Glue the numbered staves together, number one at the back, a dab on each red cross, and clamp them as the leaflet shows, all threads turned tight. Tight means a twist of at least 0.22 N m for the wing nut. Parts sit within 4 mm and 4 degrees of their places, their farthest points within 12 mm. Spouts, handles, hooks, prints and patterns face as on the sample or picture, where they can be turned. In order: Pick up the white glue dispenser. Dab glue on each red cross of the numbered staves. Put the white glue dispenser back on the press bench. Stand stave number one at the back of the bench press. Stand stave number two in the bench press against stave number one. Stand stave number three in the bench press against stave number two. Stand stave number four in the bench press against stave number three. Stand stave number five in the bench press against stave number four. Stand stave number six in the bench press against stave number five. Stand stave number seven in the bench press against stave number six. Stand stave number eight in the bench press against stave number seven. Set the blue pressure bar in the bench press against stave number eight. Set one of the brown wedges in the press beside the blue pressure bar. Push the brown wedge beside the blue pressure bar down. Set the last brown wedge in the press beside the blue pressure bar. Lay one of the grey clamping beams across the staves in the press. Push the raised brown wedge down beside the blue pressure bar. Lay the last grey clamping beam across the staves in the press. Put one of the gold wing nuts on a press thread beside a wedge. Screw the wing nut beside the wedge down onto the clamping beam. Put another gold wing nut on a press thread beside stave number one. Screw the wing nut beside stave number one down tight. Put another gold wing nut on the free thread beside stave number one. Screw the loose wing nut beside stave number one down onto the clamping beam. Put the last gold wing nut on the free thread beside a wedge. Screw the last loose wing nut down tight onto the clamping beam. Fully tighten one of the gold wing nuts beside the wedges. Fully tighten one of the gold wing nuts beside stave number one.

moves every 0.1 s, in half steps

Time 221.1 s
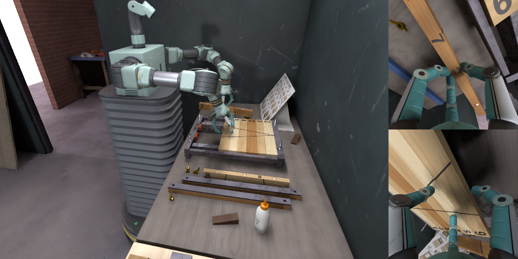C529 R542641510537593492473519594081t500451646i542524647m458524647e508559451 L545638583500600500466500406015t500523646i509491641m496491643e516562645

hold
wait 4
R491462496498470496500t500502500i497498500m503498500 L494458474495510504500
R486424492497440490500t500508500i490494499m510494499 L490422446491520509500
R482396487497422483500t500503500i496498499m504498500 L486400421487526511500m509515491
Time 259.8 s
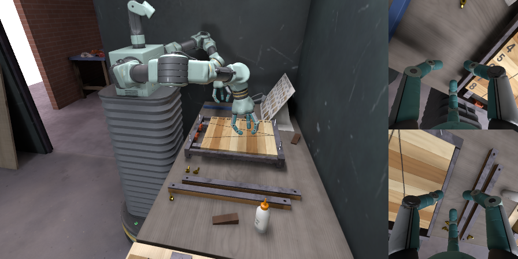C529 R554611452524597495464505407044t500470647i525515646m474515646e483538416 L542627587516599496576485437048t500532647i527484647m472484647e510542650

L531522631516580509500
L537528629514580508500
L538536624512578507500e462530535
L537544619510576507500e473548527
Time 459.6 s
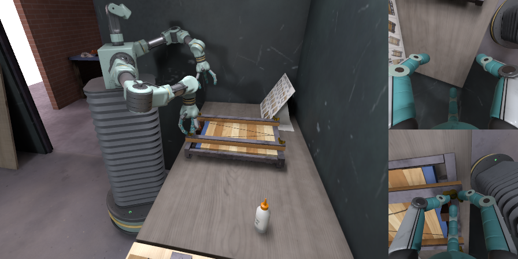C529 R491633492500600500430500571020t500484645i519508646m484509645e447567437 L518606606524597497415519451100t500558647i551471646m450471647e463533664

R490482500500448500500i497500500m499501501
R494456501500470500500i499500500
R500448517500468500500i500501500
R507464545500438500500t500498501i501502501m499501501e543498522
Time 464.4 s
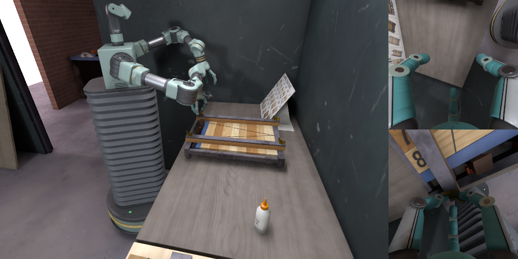C529 R502633552500600500407500464026t500480646i520510647m482510647e489579483 L518607607524597497415519451100t500558647i551471646m450471647e463533664

Ri491501497
R498498496
R500498497500516500500t500498500i490501497e498512503
R501498498500542500500
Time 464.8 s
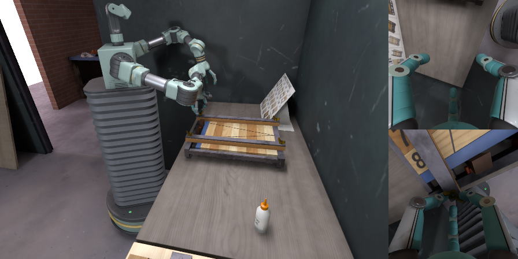C529 R502633552500600500405500470026t500480646i520510647m482510647e489580483 L518606607524597497415519451100t500558647i551471646m450471647e463533664

R503498500500564500500i489501497
R503498500500574500500t500498501
R503496500500576500500i488501497e499510504
R504498498500578500500
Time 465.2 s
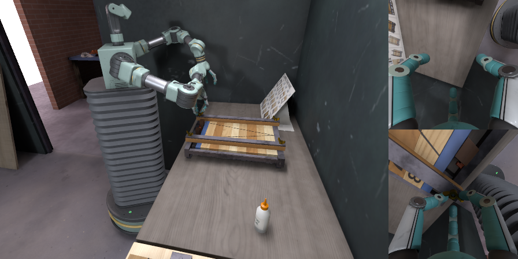C529 R503633553501600500401501514026t500480646i521510647m482510647e488583485 L518607607524597497415519450100t500558647i551471646m450471647e463533664

R502498497502564501500i487501496e500502503
R501498496502538501500i485501496
Rt500497501i484502495
Ri483502495
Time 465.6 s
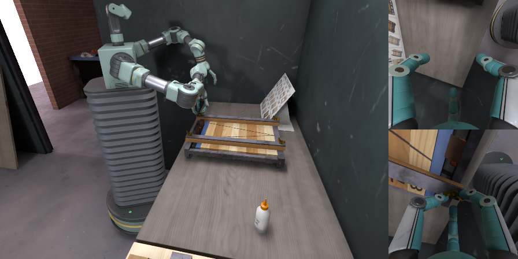C529 R504633553500600500406500535027t500481646i522510648m482510647e488583485 L518607607524597497415519450100t500558647i551471646m450471647e463533664

Ri482502494
R496498492500508500500i481502494
R498498493500530500500t500496502i480502494e500500500
R500498493500556500500i479502493
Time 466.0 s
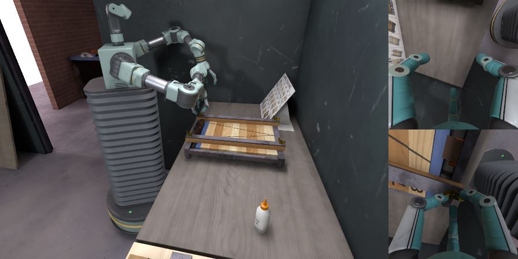C529 R504633553500600500410500544026t500481646i522510648m482510647e488583485 L518607607524597497415519450100t500558647i551471646m450471647e463533664

R502498494500574500500e500498500
R500498493500574500500t500495501i478502492
R499498492500552500500i477502492
Ri476502491e500500500
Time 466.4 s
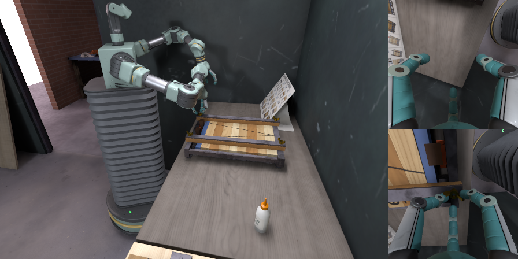C529 R505633553501600500432500573027t500481646i523510648m482510647e488583485 L518607607524597497415519450100t500558647i551471646m450471647e463533664

R493498492500512500500t500494502i474502491
Ri473502490
Rt500493502i472502490
Ri471502489
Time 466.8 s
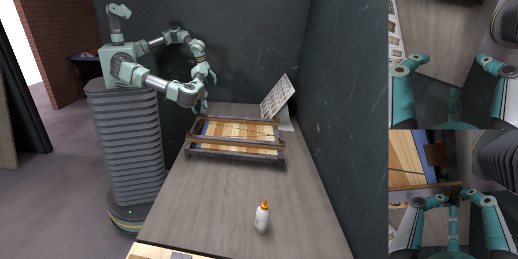C529 R505633553501600500433500574027t500481646i523510648m482510647e488583485 L518607607524597497415519450100t500558647i551471646m450471647e463533664

R492498494500490500500t500493502
R489498495500464500500i470502488
R489498495500444500500t500492502i470502488
R491496496500438500500i472501487
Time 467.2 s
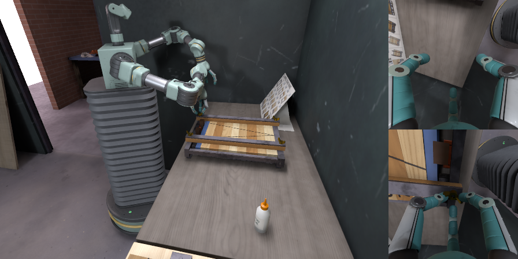C529 R504633553500600500416500555024t500479647i515512647m482510647e489581484 L518606606524597497415519451100t500558647i551471646m450471647e463533664

R492480497500450500500i475500488
R497452500
R499430502500492500500t500496501i481500490
R499418504t500501500i486498492
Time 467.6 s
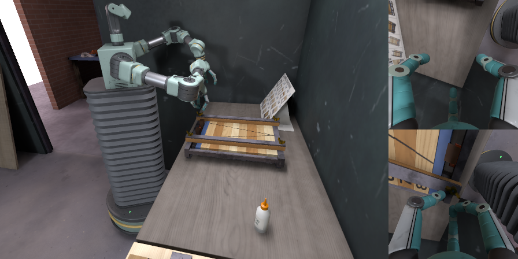C529 R504625552500600500408500539025t500473648i495514637m482510647e490575484 L518606606524597497415519451100t500558647i551471646m450471647e463533664

R496436502t500505499i511499505
R496462502t500506498i520499509
R497486500i520500509
Ri514498505
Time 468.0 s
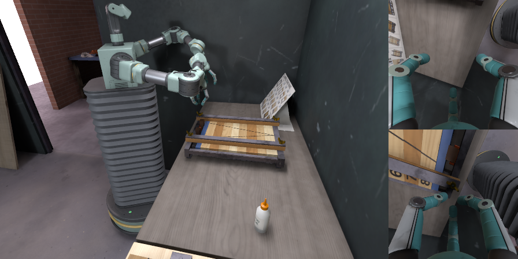C529 R504619553500600500408500540023t500479647i512512645m482510647e491570484 L518606606524597497415519451100t500558647i551471646m450471647e463533664

hold
B500499501
B501496507
B503489520
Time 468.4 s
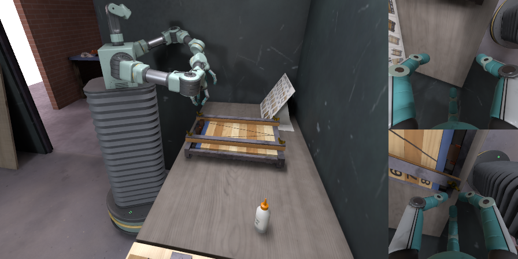C529 R504619553500600500408500538025t500479646i517510647m482510647e492570484 L517606608524597497416519449100t500558647i551471646m450471647e463533664

B506481535
B509473549
B511467559
B513463567
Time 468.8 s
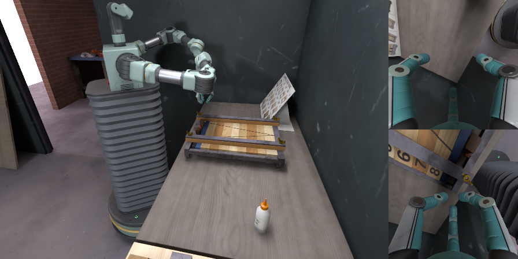C529 R512619561500600500403500524025t500479646i517510647m482510647e508570490 L517606616524597501425519437100t500558647i551471646m450471647e455533664

B514461572
B514460574
R496496502 B514461572
B513464567
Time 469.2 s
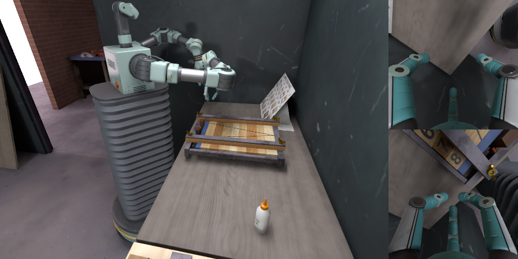C529 R521619573500600500400500502025t500479646i517510647m482510647e533570503 L514606628523597506440519422100t500558647i551471646m450471647e443533662

B511468559
B509474549
B507480537
B504488522
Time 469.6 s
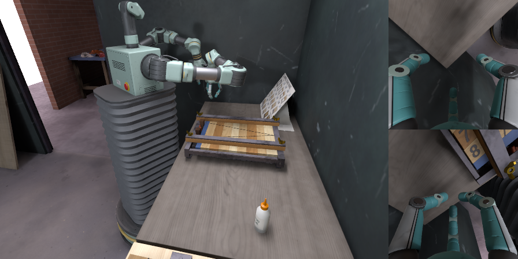C529 R526619582500600500401500489025t500479646i517510647m482510647e548570516 L511607636522597509451519415100t500558647i551471646m450471647e435533659

hold
hold
R520496455500478500500 B500500500
R549498412500456500500
